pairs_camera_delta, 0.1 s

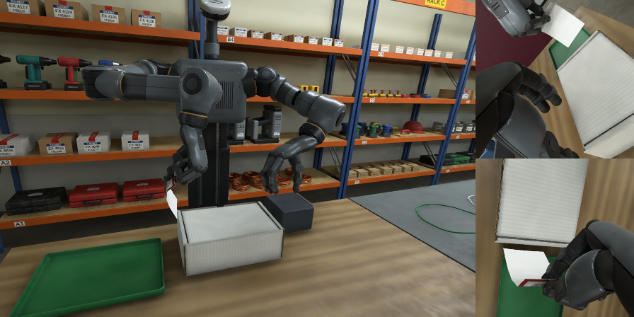R -156 47 610, -74 64 21, 65 76 -7, 0, tips 17 39 123, 24 49 125, 6 45 66, -13 42 59. L 110 70 646, -8 99 8, 93 5 37, 61, tips 17 -3 124, 27 -80 125, 6 -82 125, -16 -81 121. Base. Camera 439, 4 -96 -29

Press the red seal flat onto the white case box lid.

R: position x=+18 y=+2 z=+0 rotation rx=+1.9 ry=-13.5 rz=-7.1 thumb thumb_x=+4 thumb_y=+10 thumb_z=-3 index index_x=-1 index_y=-11 index_z=-5 middle middle_x=+0 middle_y=+0 middle_z=-2 ring ring_x=+0 ring_y=+1 ring_z=-1 | L: position x=+0 y=+0 z=+0 grip=-20 thumb thumb_x=+0 thumb_y=-12 thumb_z=+0 index index_x=-1 index_y=+12 index_z=+0 middle middle_x=+0 middle_y=+12 middle_z=+0 ring ring_x=+1 ring_y=+12 ring_z=+0 | base forward=+0 left=+0 turn_left=+0.0
